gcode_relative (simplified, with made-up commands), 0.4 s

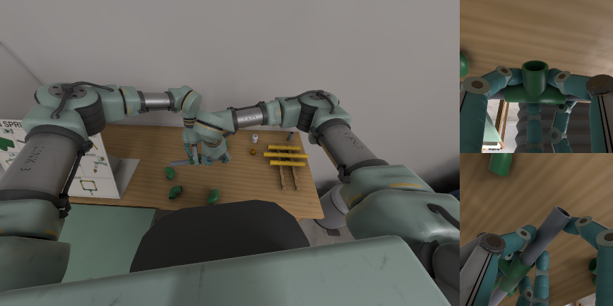R 476 5 84, 25 -1 -97, -97 -3 -25, 37, tips 0 -8 148, 30 24 148, -23 23 147. L 479 77 73, -36 1 -93, 46 -87 -18, 30, tips 0 20 145, 18 -12 146, -21 -16 146. Base. Head -7 53. Camera 101 -9 598, 60 -7 -80, -12 -99 0

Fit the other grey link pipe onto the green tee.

T1 G91 G1 X0.1 Y-1.0 Z-0.8 A0.0 B0.0 C0.0 S22.3
T1 M100 (thumb) 0.0 -9.3 6.0
T1 M100 (index) 2.1 7.6 1.7
T1 M100 (middle) 1.7 7.5 0.8
T2 G91 G1 X0.0 Y0.0 Z0.0 A0.0 B0.0 C0.0 S14.7
T2 M100 (thumb) 0.0 0.0 1.0
T2 M100 (middle) -0.4 1.5 0.0
